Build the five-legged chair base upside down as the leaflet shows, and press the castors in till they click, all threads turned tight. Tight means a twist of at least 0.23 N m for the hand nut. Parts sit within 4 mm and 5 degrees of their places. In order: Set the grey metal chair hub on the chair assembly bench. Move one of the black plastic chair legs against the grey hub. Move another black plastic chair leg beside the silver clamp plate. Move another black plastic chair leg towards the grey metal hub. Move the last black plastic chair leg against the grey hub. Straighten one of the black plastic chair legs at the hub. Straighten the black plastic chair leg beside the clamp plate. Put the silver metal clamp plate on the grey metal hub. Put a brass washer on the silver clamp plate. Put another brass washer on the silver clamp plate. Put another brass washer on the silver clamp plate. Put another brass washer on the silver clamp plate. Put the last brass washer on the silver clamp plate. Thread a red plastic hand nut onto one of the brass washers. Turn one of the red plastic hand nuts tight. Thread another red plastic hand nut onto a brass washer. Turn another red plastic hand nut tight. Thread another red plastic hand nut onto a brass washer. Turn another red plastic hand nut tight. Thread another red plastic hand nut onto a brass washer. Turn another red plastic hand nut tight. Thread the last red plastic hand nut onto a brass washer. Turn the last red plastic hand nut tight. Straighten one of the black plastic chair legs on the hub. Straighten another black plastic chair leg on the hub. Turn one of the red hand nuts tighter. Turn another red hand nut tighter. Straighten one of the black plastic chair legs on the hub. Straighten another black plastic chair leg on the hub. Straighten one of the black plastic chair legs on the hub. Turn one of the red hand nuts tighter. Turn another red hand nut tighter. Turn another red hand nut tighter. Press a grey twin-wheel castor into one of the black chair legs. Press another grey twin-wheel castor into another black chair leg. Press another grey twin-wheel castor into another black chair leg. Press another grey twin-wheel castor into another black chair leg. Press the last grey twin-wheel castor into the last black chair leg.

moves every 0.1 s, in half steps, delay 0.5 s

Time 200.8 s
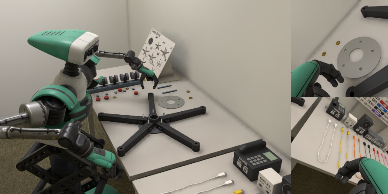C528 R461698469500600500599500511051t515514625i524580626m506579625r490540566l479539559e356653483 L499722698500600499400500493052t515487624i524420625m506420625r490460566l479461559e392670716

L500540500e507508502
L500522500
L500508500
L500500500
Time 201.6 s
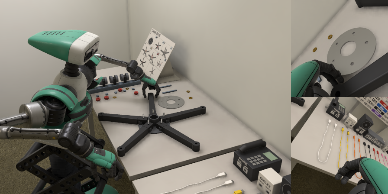C528 R461698469500600500599500511051t515514625i524580626m506579625r490540566l479539559e356653484 L502736697500600500400500493052t515487624i524420625m506420625r490460566l479461559e398671718

Lt500489500i500512500m500512500
Lt500499500i500501500m500501500
Lt500495499i499502499m500501499r500500498l500500499
Lt501489497i499504498m500503498r500500497l501500497
Lt501488497i499506498m500505498
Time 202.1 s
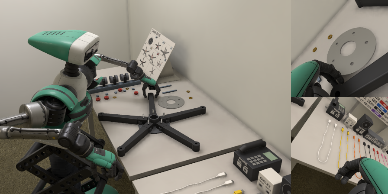C528 R461697469500600500599500511051t515514625i524580626m507579625r490540566l479539559e356653484 L502736697500600500400500493049t515485624i524422625m506422625r490460566l479461559e398671718

Lt501488497i499507498m500506498r500500497l501499497
Lr500500497
Li499507499r500500497l500500498
Lr500500497l500500498
hold
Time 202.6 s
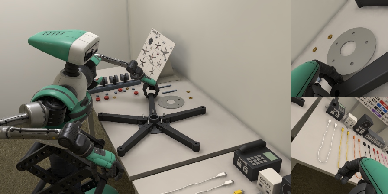C528 R461697469500600500599500511051t515514625i524580626m507579625r490540566l479539559e356653484 L502736697500600500400500493030t515476624i524431625m506431625r490460565l479461558e398671718

Lr499499497l500499498
hold
hold
L494498500r500499499l500499499
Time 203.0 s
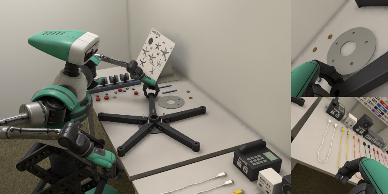C528 R461697469500600500599500511051t515514625i524580626m506579625r490540566l479539559e356653484 L502737697500600500400500493029t515475624i524431625m506432625r491460561l479460555e398671718

L489498500
L487498499
L487500499r500499499
hold
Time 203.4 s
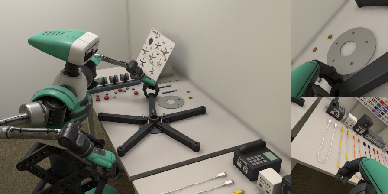C528 R461697469500600500599500511051t515514625i524580626m507579625r490540566l479539559e356653484 L502737697500600500400500493029t515475624i524431625m506432625r490459558l479459552e398671718

hold
hold
Lt500494499i500504499m500503499
Lt500499500i500500501m500500501
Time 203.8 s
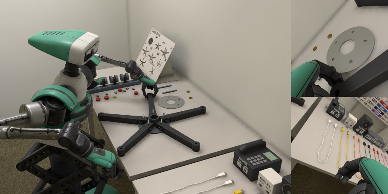C528 R461697469500600500599500511051t515514625i524580626m506579625r490540566l479539559e356653484 L500736697500600500400500493029t516475624i524431625m506432625r490459557l478458551e396670718

Lt500501500i500499500m500499500
Lt500501500i500498500m500498500
Lt500502500i500498500m500498500
Lt500503500i500497500m500497500
Lt500509500i500492500m500491500r500500503l500501501
Lt499508500i500492500m500491500r500501504l501503503
Lt499506500r500503504l500502505
Lr500501505l500501504
Lr500500504
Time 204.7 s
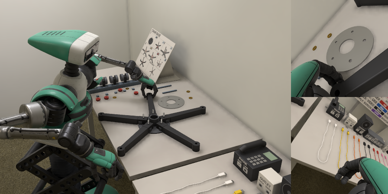C528 R461697469500600500599500511051t515514625i524580626m507579625r490540566l479539559e356653484 L499736697500600500400500493032t516477624i524429626m506430625r490458556l478458551e395670717

Lr500499503l501500502
Lr500500502
Lr500500502l500500502
Ll500500502
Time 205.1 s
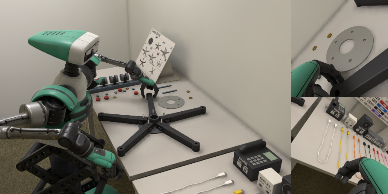C528 R461697469500600500599500511051t515514625i524580626m507579625r490540566l479539559e356653484 L499737697500600500400500493049t516485624i524421626m506421625r490459560l479461554e395670717

hold
L500490500
L500474500
L500458500
L497450499
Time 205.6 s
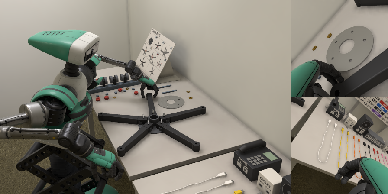C528 R461697469500600500599500511051t515514625i524580626m506579625r490540566l479539559e356653484 L499737697500600500400500493052t515487624i524420626m506420625r490460565l479461558e395670717

L499450498e495504498
L500456500
L501470502
hold
hold
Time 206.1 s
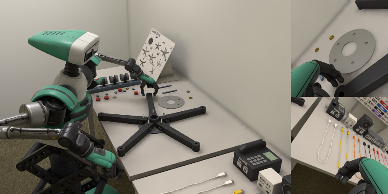C528 R461697469500600500599500511051t515514625i524580626m507579625r490540566l479539559e356653484 L499732697500600501400500493052t515487624i524420626m506420625r490460566l479461560e394670717

hold
hold
Li500499500
Lt500503501i499496501m499504499
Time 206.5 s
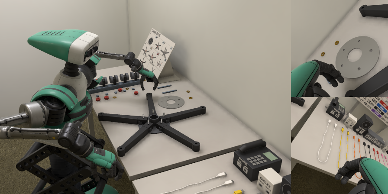C528 R461697469500600500599500511051t515514625i524580626m507579625r490540566l479539559e356653483 L499723697500600501400500493052t515487624i524420626m506420625r490460566l479461560e393670717

Lt500510501i497487501m499518489
Lt500519500i494480499m499531471
Lt500521498i494481497m500529458
Li494488497m501514466
Lt500507498m501505481
Lm501501492
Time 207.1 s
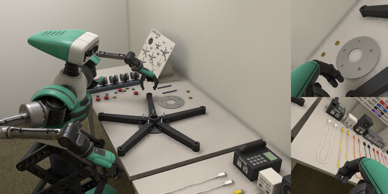C528 R461697469500600500599500511051t515514625i524580626m506579625r490540566l479539559e356653483 L499723697500600501400500493054t515489625i523417626m506423624r490460566l479461560e393670717

hold
hold
Rt500497500i499504500m499495498
Rt500489501i497512501m499479488
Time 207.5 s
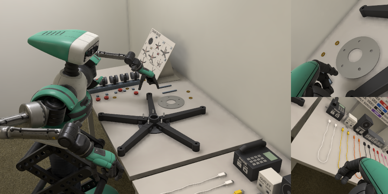C528 R461697469500600500599500511051t515514625i524580626m507579625r490540566l479539559e356653483 L499723697500600501400500493071t515511623i516395624m506455579r490460566l479461560e393670717

Rt500480500i495520500m499467469
Rt500478498i494520498m500473460
Ri494513497m501487468
Rt500493498
Rm501498493
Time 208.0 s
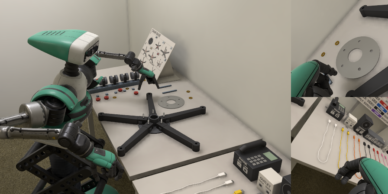C528 R461697469500600500599500511051t515514625i524580626m506578625r490540566l479539559e356653483 L499723697500600501400500493072t515512623i515394624m507456574r490460566l479461560e393670717

Rm500500495
L502498495500502500500t500492502i500503501
L513494478499508498500t500486502i500508502
L526492456499514498500t500485500i500511502
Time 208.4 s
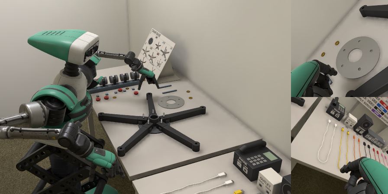C528 R461697469500600500599500511069t515490624i517604624m506544583r490540566l479539559e356653483 L499723697500600501400500493072t515512623i515394624m507456574r490460566l479461560e393670717

L540488434499520498500t500488495i500513499
L549486418499524498500t500490489i500511494
L552484410499526498500t501489484i500510488
L554484410499528498500t501491487i501511484
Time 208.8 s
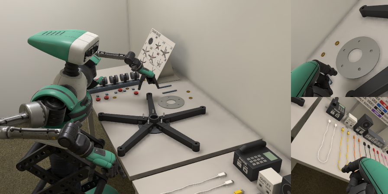C528 R461697469500600500599500511072t515488623i515605624m506543575r490540566l479539559e356653483 L499723697500600501400500493070t515511623i515395624m507456574r490460566l479461560e393670717

L554484410499528498500t501489492i501510488
L553484408499528496500t501491497i502510494
L552484410499528496500t500499499i500500498
L549484418499526498500t500498499i500502499m500500498r500500498l500500498
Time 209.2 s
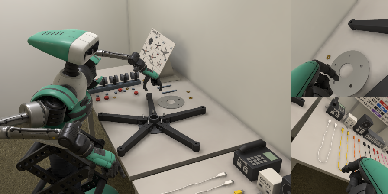C528 R461697469500600500599500511072t515488623i515605624m506543575r490540566l479539559e356653483 L505721687501600500400501505045t515494622i515410625m507456574r490460566l479461560e404669720

L538488435499520498500t500499500i500503500m499500500r499500500l501500500
L526490454497514497500r500500501l500500501
L513496476t500501501i500500501m500500501r500500501l500500501
L504498494499502498500t500497500i500502500m500500499r500500499l500500499
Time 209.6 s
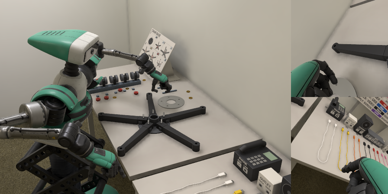C528 R461697469500600500599500511072t515488623i515605624m506543575r490540566l479539559e356653483 L517718668502600500403502525025t516480607i516425608m507456574r490460566l479461560e424669721

Lt500499500i500501500m501500500r499500500l501500500
Li500502500r500500501
Lt501497499i501504499m500500498r500500499l500500499
Lt501500500i500500501m499500500r501500500l500500501
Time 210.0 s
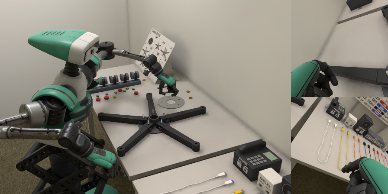C528 R461698469500600500599500511072t515488623i515605624m506543575r490540566l479539559e356653484 L526715652503600499409503541020t517477606i517429607m506456574r490460565l479461559e439669718

Li500499500l500500501
Lt500501501r500500501l500500501
Lm500500501
hold
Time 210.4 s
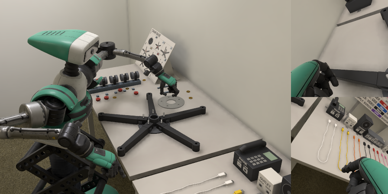C528 R461697469500600500599500511072t515488623i515605624m506543575r490540566l479539559e356653483 L527715650504600498410504542017t517476606i517431607m507456574r490460566l479461559e440669718

B500502506
B500505518
B499510532
B499514546
B499517557
B498520566
